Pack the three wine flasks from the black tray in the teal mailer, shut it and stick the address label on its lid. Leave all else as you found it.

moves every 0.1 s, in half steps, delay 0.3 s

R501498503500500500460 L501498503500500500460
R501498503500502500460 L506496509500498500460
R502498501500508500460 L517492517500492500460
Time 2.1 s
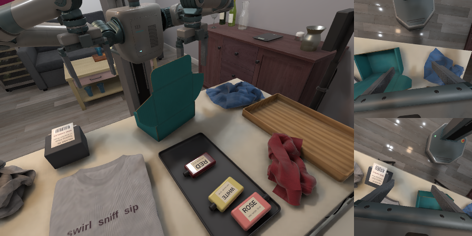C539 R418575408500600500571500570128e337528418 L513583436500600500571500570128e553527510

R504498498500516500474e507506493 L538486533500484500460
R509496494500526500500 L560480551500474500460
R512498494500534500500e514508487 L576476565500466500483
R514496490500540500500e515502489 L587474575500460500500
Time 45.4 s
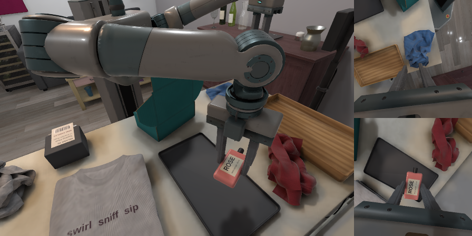C539 R529595318500600500581500441052e444522335 L577565439500600500466500594040e572517522

B480519463
B473525451
B468531441
B464535434
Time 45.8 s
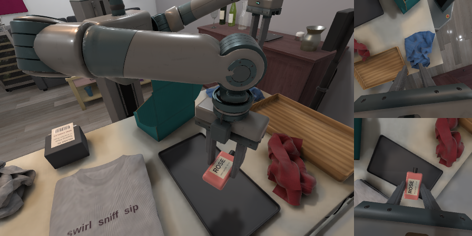C539 R520596318500600501578500437052e439522337 L574565436500600500471500596040e573517520

R501498503 B462538428
B461539423
B460540422
B460540423
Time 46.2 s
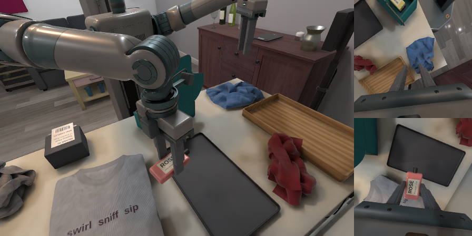C539 R485595323500600500565500424052e411522354 L560565429500600500488500599040e574517513

B462539426
B465535432
B469531440
B473526449
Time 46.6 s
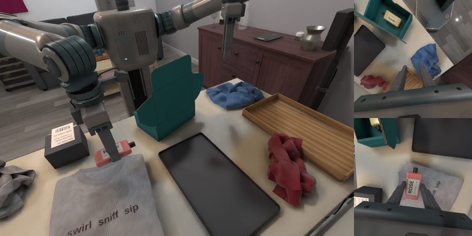C539 R444596336501600500546500411052e380523384 L541565423500600500511500599040e574517501

B479520460
B485513473
B493506486
hold
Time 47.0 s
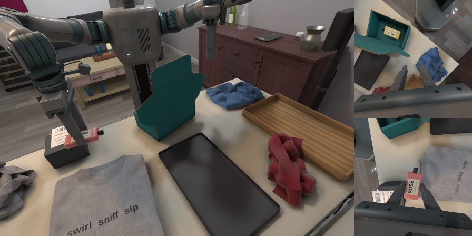C539 R417595352501600500531500405052e360523412 L527565422500600500528500596040e572517492

hold
hold
hold
hold
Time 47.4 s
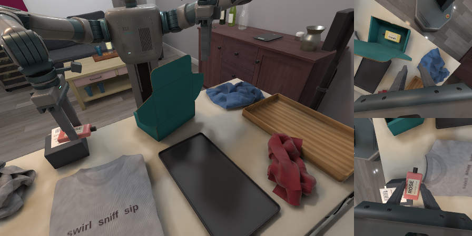C539 R411596356500600500527500404052e355523421 L524565421500600500531500595040e571517489

hold
hold
hold
hold
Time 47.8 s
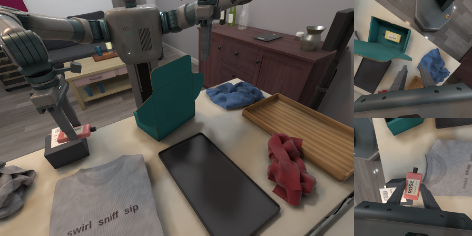C539 R411595356500600500527500404052e355522421 L524565421500600500531500595040e571517490

hold
R499492504
R502488504
R510492510500496500500
R524502519500492500500
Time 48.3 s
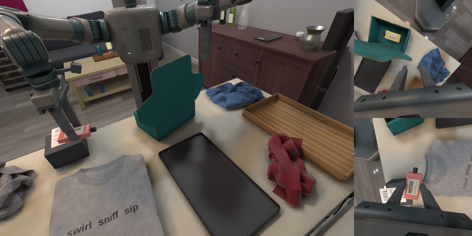C539 R411596356500600500527500404052e355522421 L524565421500600500531500595040e571517490

R542514534500486500500
R560522547500484500500
R580520560500480500500
R595514571500478500500
